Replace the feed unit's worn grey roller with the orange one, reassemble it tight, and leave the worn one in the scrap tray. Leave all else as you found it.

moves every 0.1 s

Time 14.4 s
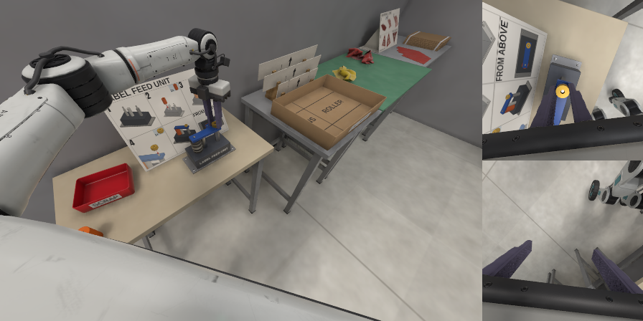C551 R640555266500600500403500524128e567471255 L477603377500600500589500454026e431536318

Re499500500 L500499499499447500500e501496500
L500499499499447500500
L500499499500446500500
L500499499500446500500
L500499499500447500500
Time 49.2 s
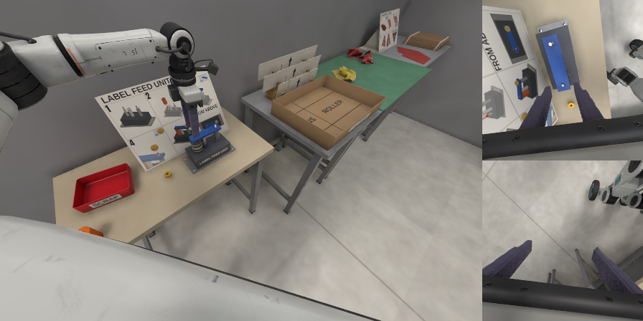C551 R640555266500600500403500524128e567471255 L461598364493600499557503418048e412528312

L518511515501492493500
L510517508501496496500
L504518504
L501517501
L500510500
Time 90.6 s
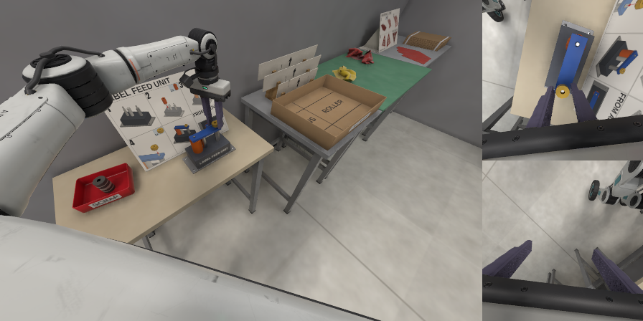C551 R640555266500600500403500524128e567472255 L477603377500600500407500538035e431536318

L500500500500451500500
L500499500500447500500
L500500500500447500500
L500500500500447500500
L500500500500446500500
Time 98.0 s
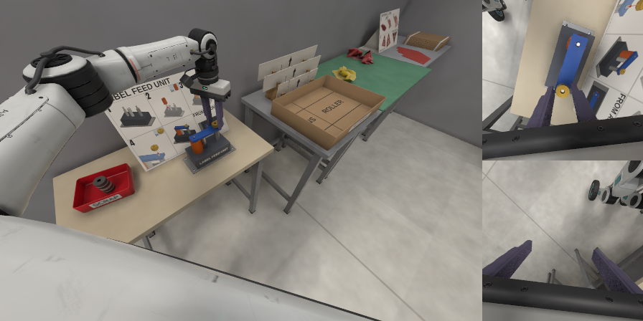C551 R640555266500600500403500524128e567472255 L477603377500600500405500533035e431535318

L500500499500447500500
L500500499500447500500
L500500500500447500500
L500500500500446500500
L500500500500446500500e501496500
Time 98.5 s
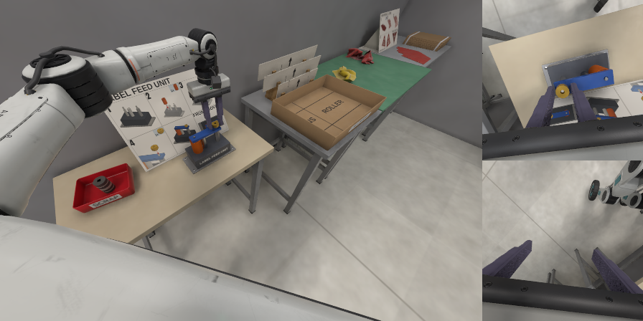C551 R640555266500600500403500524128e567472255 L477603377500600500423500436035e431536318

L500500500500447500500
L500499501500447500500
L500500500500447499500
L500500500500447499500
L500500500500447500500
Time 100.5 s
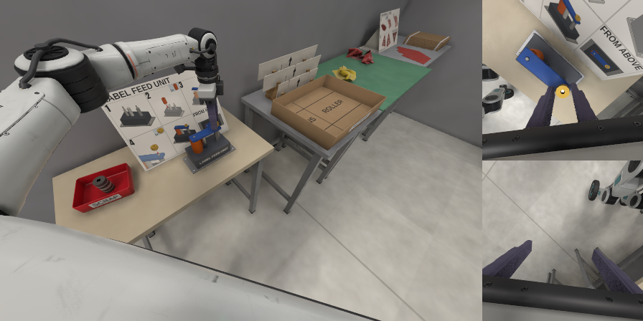C551 R641551264500600500403500525128e568467254 L480598377499600500491500600035e433528318

L500499500500451500500
L500500500500470500500
L500500500500490500500
hold
L500500500500500500465
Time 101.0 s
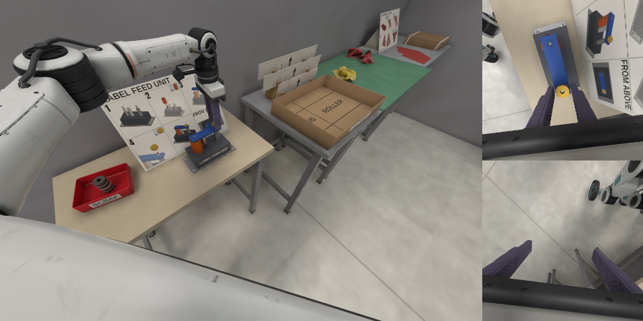C551 R641551264500600500403500525128e568467254 L480598377500600500446500584035e433528318

hold
hold
hold
hold
hold
L500500500500504500500
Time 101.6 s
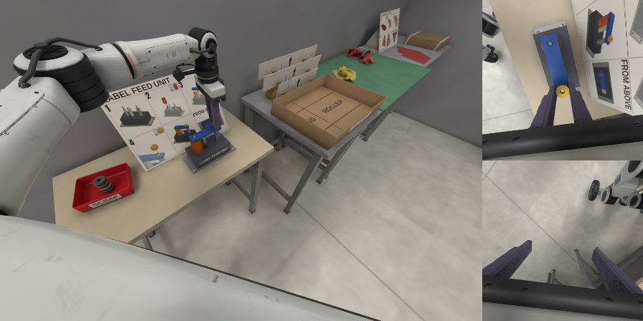C551 R641551264500600500403500525128e568467254 L480598377500600500446500584026e433528318

L500500500500523500500
L500500500500543500500
L500500500500552500500
L500500500500553500500
L500500500500553500500
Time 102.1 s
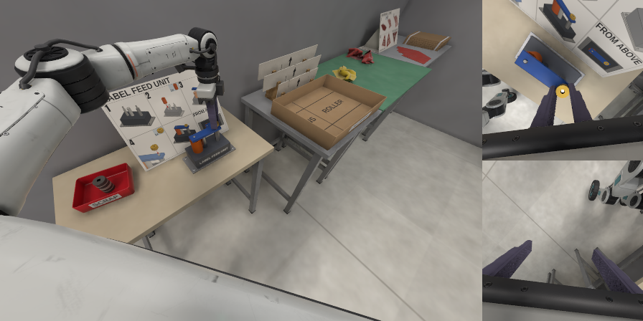C551 R641550264500600500403500525128e568467254 L480598377500600500509500600026e433529318

L500500500500553500500
L500500500500553500500
L500500500500554500500
L500500500500554500500
L500500500500553500500
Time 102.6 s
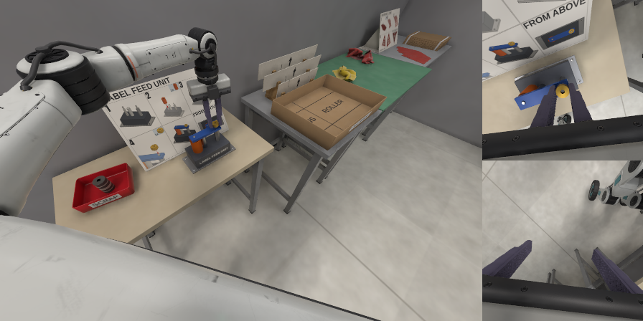C551 R641551264500600500403500525128e568467254 L480598377500600500590500544026e433529318

L500500500500553500500
L500500500500554500500
L500500500500554500500
L500500500500553500500
L500500500500553500500
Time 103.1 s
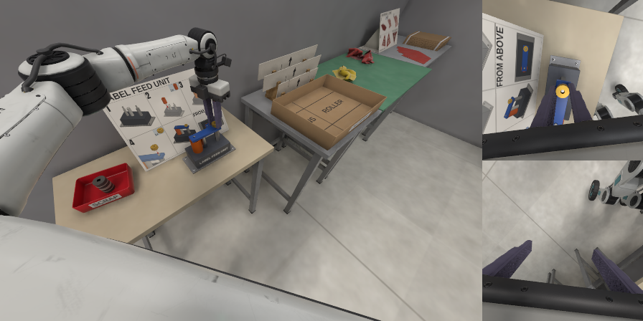C551 R641551264500600500403500525128e568467254 L480598377500600500578500437026e433530318

L500500500500553500500
L500500500500553500500
L500500500500554500500
L500500500500554500500
L500500500500553500500
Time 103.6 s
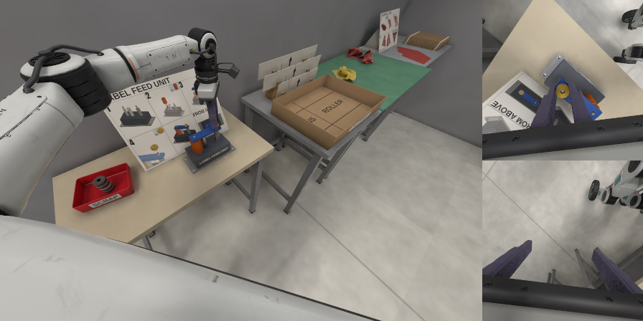C551 R641551264500600500403500525128e568467254 L480598377500600500487500401026e433531318

L500500500500553500500e501496500
L500500500500554500500
L500500500500554500500
L500500500500553500500
L500500500500553500500
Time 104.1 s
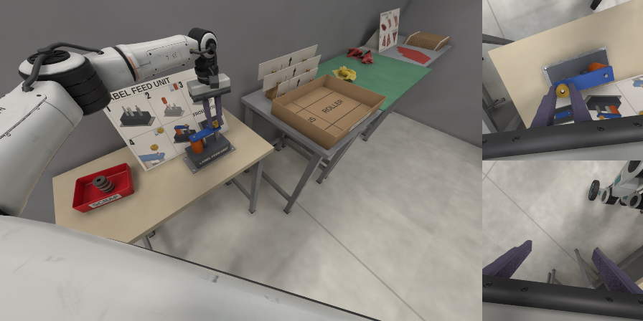C551 R641551264500600500403500525128e568467254 L480598377500600500413500451026e433530318

L500500500500554500500
L500500500500554500500
L500500500500549500515
L500500500500530500509
L500500500500511500500
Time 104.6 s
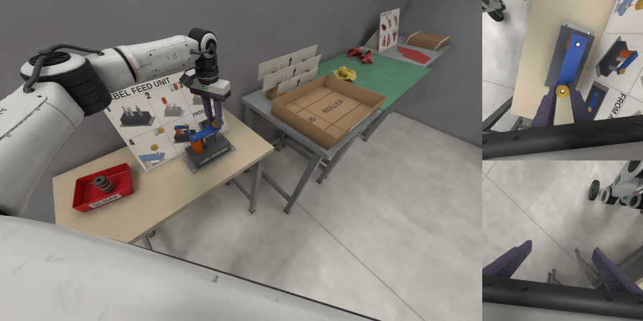C551 R641550264500600500403500525128e568467254 L480599377500600500411500545026e433530318

hold
hold
hold
hold
hold
L500500500500477500500
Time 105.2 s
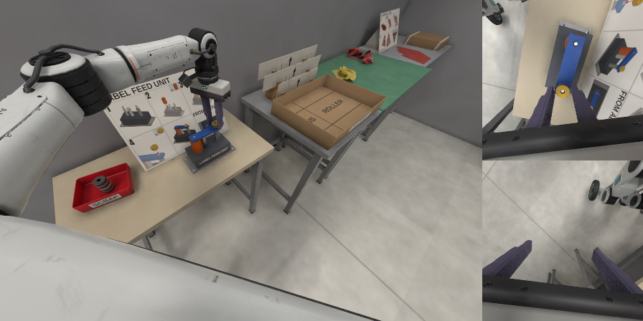C551 R641551264500600500403500525128e568467254 L480599377500600500412500547035e433530318

L500500500500454500500
L500500500500447500500
L500500500500447500500
L500500500500446500500
L500500500500446500500
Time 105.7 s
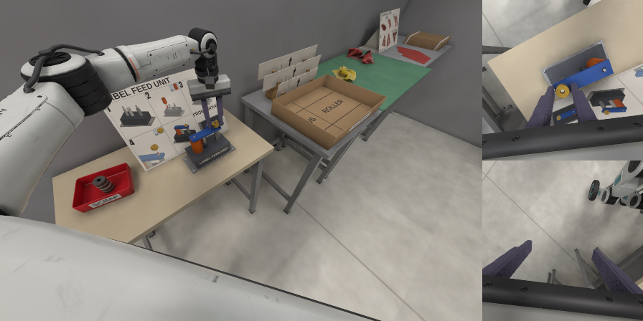C551 R641551264500600500403500525128e568467254 L480598377500600500407500464035e433530318

L500500500500447500500
L500500500500447500500
L500500500500447499500
L500500500500447499500
L500500500500446500500e500497500
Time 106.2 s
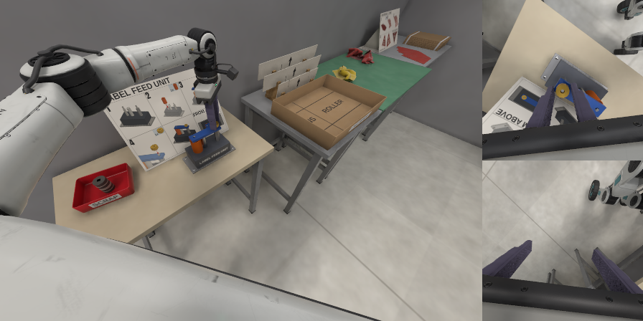C551 R641550264500600500403500525128e568467254 L480598377501600500493500400035e433531318

L500500500500446500500
L500500500500447500500
L500500500500447500500
L500500500500447500500
L500500500500447500500
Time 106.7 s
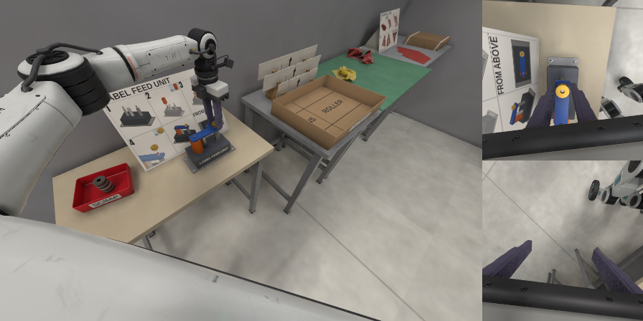C551 R641551264500600500403500525128e568467254 L480599377500600500576500435035e433530318

L500500500500447500500
L500500500500447500500
L500500500500446500500
L500500500500446500500
L500500500500447500500e502495501
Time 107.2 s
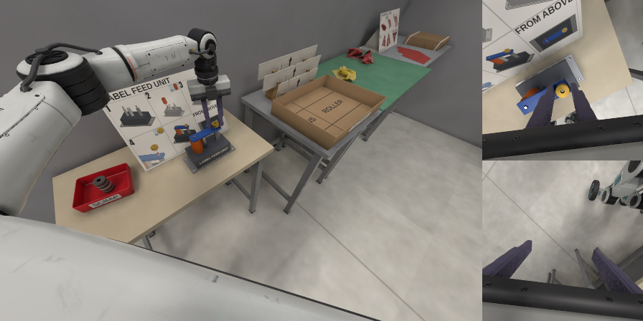C551 R641551264500600500403500525128e568467254 L480599377500600501591499541035e433530318

L499500500500447500500
L500500500500447500500
L500500500499447500500
L501500500499446500500
L500500500500446500500
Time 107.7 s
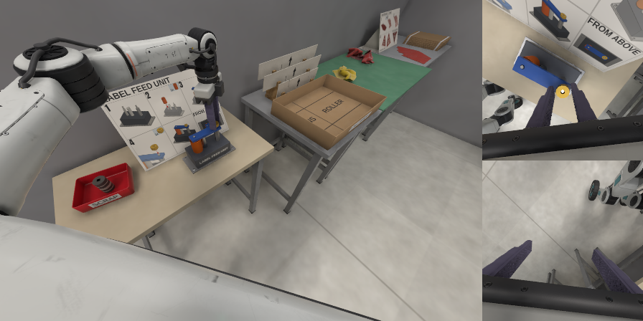C551 R641550264500600500403500525128e568467254 L480598377500600500512500599035e433528318

L500500500500447500500
L500500500500451500500
L500500500500469500500
hold
hold
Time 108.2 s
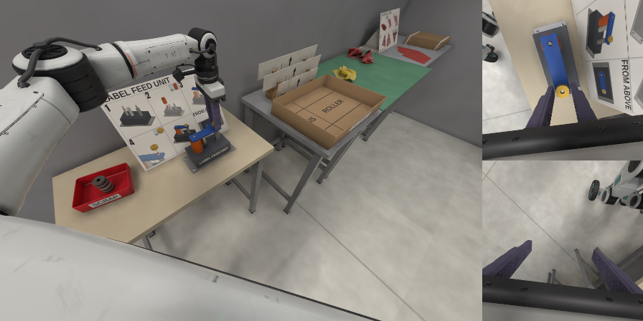C551 R641550264500600500403500525128e568467254 L480598377500600500446500584035e433528318

L500500499500500500465
hold
hold
hold
hold
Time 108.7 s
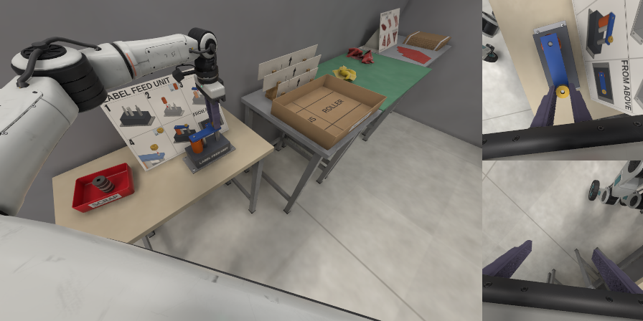C551 R641550264500600500403500525128e568467254 L480598377500600501446499584026e433528318

hold
L500500500499504500500
L500500500499523500500
L500500500500543500500
L500500500500552500500
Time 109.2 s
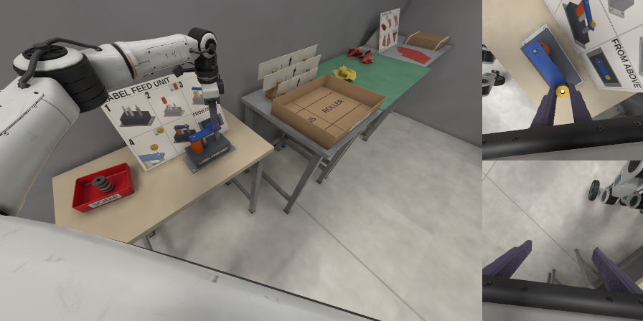C551 R641550264500600500403500525128e568467254 L480598377500600500478500598026e433528318

L500500500500553500500
L501500500500553500500
L501500500500554500500
L500500499500554500500
L500500499500553500500
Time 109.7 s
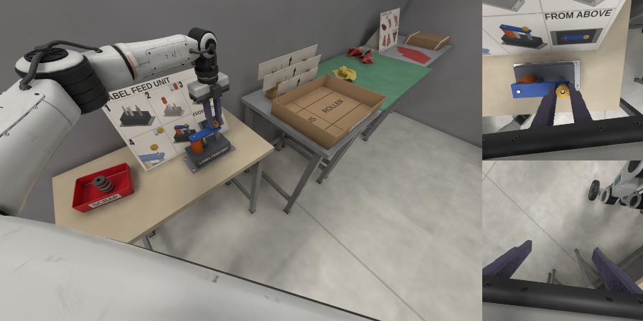C551 R641550264500600500403500525128e568467254 L480598377500600500579500561026e433529318

L500500499500553500500
L500500499500554500500
L500500499500554500500
L500500499500553500500
L500500499500553500500
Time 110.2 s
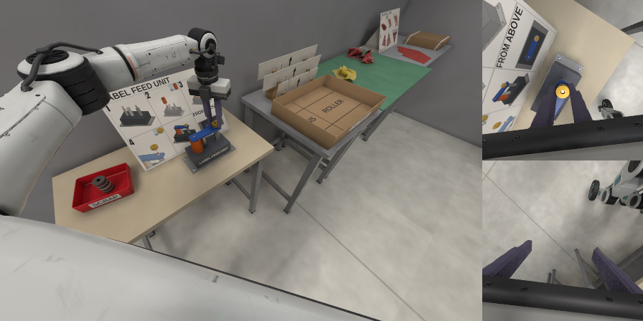C551 R641550264500600500403500525128e568467254 L480598377500600500593500464026e433530318

L500500499500554500500
L500500499500554500500
L499500499500553500500
L499500499500553500500
L499500499500553500500
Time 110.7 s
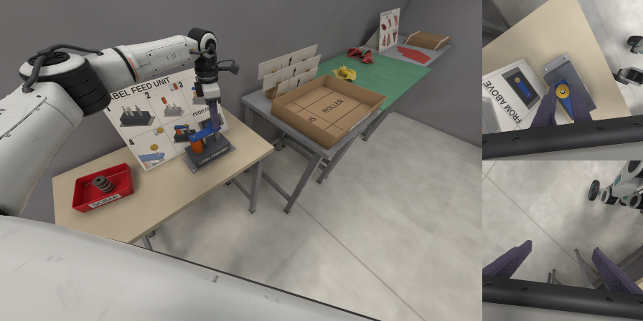C551 R641550264500600500403500525128e568467254 L480599377500600500527500404026e433530318

L499500499500553500500
L499500500500554500500
L499500500500554500500e501496500
L499500500500553500500
L499500500500553500500
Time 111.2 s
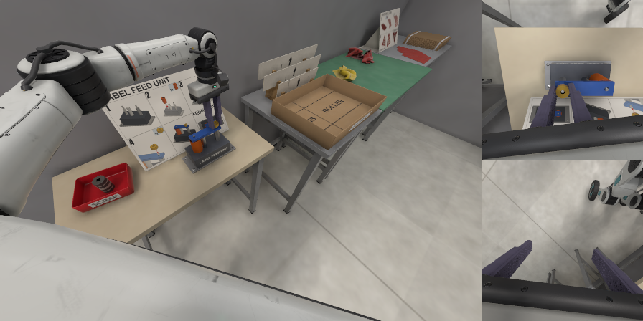C551 R641550264500600500403500525128e568467254 L480598377500600500425500434026e433529318

L499500500500553500500
L499500500500554500500
L499500500500554500500
L500500500500553500500
L500500500500549500515
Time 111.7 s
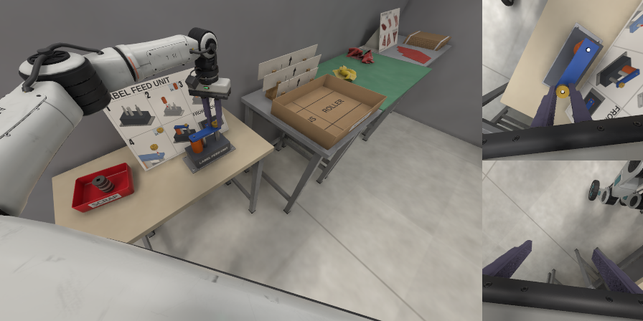C551 R641550264500600500403500525128e568467254 L480598377500600500405500530026e433530318

L500500500500531500509
hold
hold
L500500500500500500500
hold
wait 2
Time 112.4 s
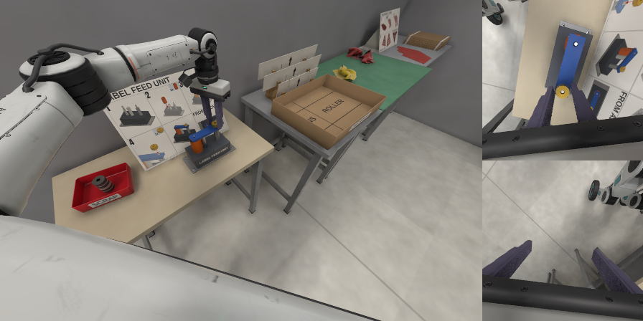C551 R641550264500600500403500525128e568467254 L480598377500600500412500547035e433530318

L500500500500477500500
L500500500500455500500
L500500500500448500500
L501500500500447500500
L501500500500447500500
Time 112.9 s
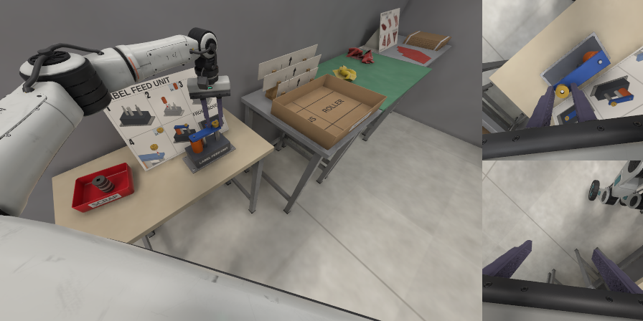C551 R641550264500600500403500525128e568467254 L480598377500600500403500474035e433530318

L500500500500447500500
L500500500500447500500
L500500500500447500500
L500500500500447500500
L500500500500448500500
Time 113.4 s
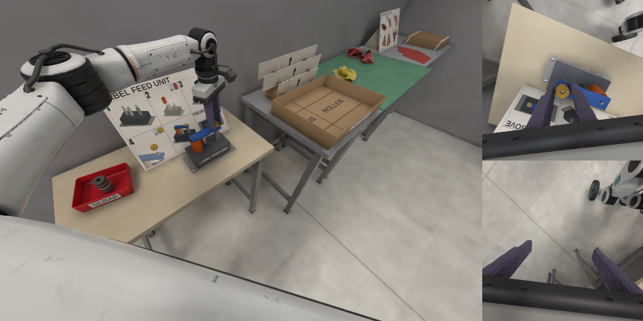C551 R641550264500600500403500525128e568467254 L480598377500600500472500404035e433530318

L500500500500448500500e498497499
L500500500500447500500
L500500500500447500500
L500501500500447500500
L500500501501447500500
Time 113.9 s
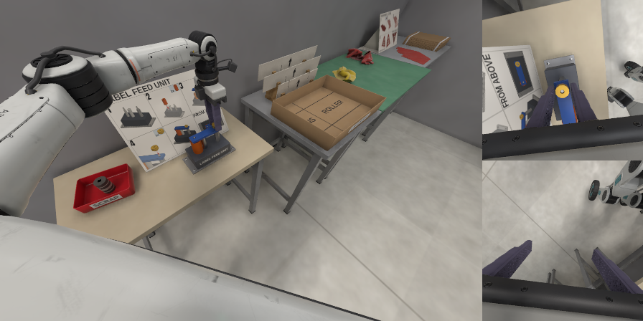C551 R640556266500600500403500524128e567472255 L477604377500600500567500426035e431535318

L500499500501447500500
L500499500500447500500
L500500500500451500500
L500501500500470500500
L500500500500490500500
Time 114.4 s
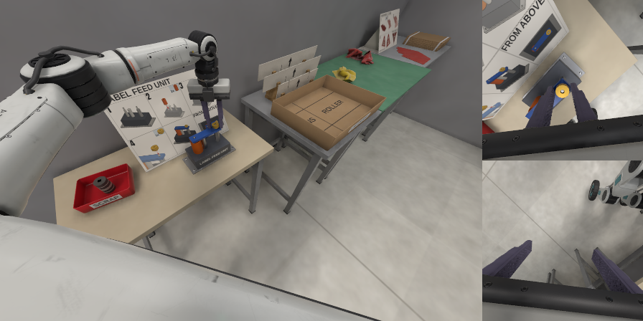C551 R640556266500600500403500524128e567472255 L477604377500600501600500504035e431535318

L500500500
L500500500500501500465
hold
L500500500500500500500
hold
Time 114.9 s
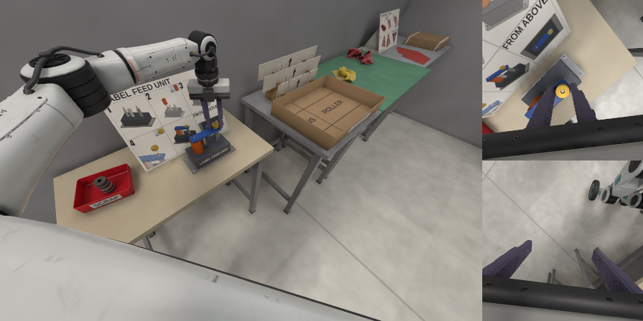C551 R640556266500600500403500524128e567472255 L477604377500600501600500505027e431535318

hold
hold
L500500500500503500500
L500500500500521500500
L500500500500540500500
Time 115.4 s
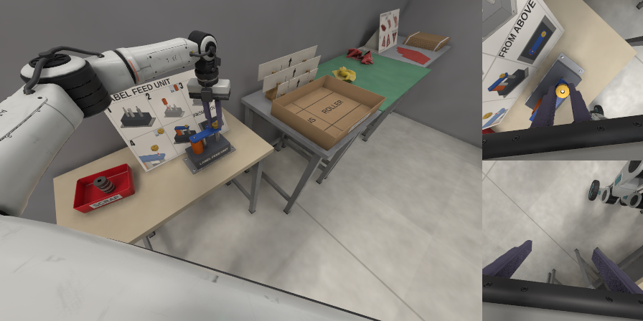C551 R640556266500600500403500524128e567472255 L477604377500600500598500482026e431535318

L500500500500548500500
L500500500500549500500
L500500500500549500500
L500500500500549500500
L500500500500549500500
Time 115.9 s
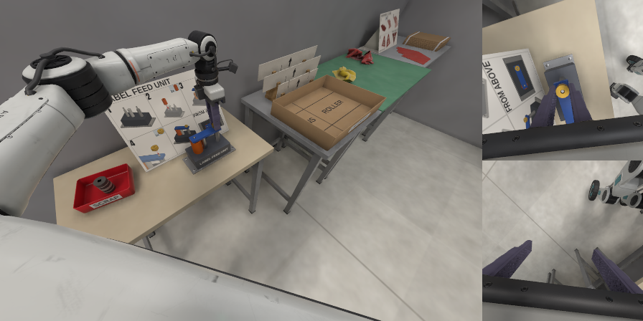C551 R640556266500600500403500524128e567472255 L477604377500600500544500410026e431536318

L500500500500549500500
L500500500500549500500
L500500500500549500500
L500500500500549500500
L500500500500548500500
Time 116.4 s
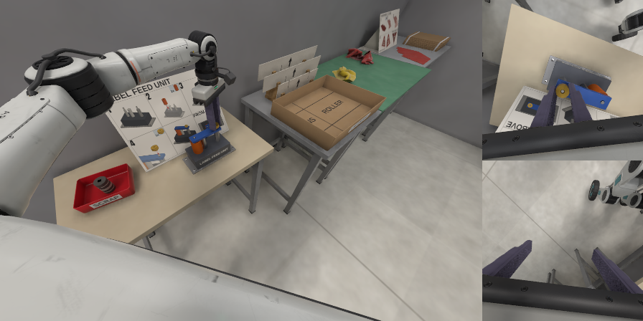C551 R640556266500600500403500524128e567472255 L477604377500600500453500412026e431536318

L500500500500545500500
L500500500500541500500
L500500500500539500500
L500500500500540500500
L500500499500540500500
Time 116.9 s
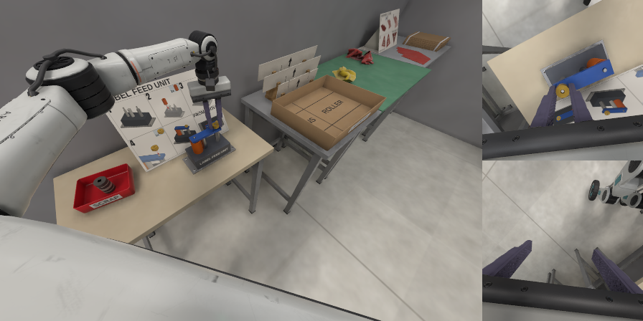C551 R640556266500600500403500524128e567472255 L477604377500600500407500462027e432536318

L500500499500541500500
L500500500500541500500
L500500500500537500500
L500500500500523500500
hold
